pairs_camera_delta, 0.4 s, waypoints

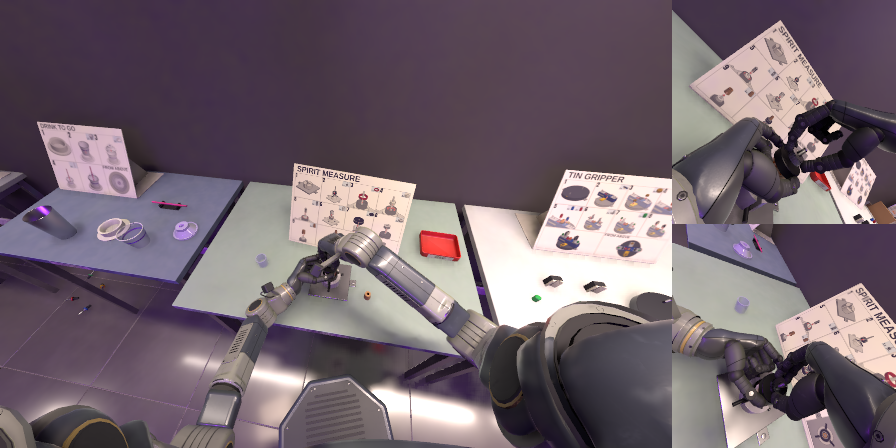R -18 119 694, 1 65 76, -56 -63 54, 20, tips 16 29 124, 25 63 126, 6 64 125, -9 40 61, -21 39 55. L -22 136 715, 99 -11 9, 14 76 -63, 28, tips 15 -17 124, 15 -75 125, 7 -45 62, -10 -43 56, -22 -42 50. Base. Head -9 50. Camera 730, 0 -64 -76

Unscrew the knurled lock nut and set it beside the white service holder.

R: rotation rx=-0.1 ry=-32.0 rz=-37.7 grip=-14 thumb thumb_x=+0 thumb_y=+16 thumb_z=-4 index index_x=-2 index_y=-10 index_z=-3 middle middle_x=+0 middle_y=-6 middle_z=-2 ring ring_x=-1 ring_y=+0 ring_z=-3 little little_x=+0 little_y=+1 little_z=-3 | L: position x=+0 y=+0 z=+1 rotation rx=-0.3 ry=+0.2 rz=-0.6 grip=-15 thumb thumb_x=+0 thumb_y=-17 thumb_z=-3 index index_x=+1 index_y=+17 index_z=-3 middle middle_x=+0 middle_y=+1 middle_z=+1 ring ring_x=+0 ring_y=+0 ring_z=+0 little little_x=+0 little_y=+0 little_z=+0 | base forward=+0 left=-1 turn_left=+0.0 | head pan=-0.1 tilt=+0.0
